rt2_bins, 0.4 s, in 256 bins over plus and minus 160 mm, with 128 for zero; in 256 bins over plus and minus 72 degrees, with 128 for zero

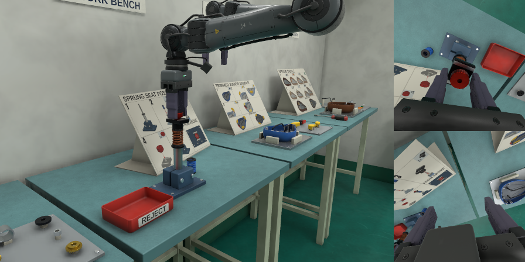R 571 -40 378, 0 0 -100, 0 -100 0, 94. L 293 351 232, 0 0 -100, -41 91 0, 43. Base. Camera -397 822 376, 76 -60 -23, -62 -79 0

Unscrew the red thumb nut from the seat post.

0 128 128 128 128 128 128 0 128 128 128 127 128 44 139 128 128 128
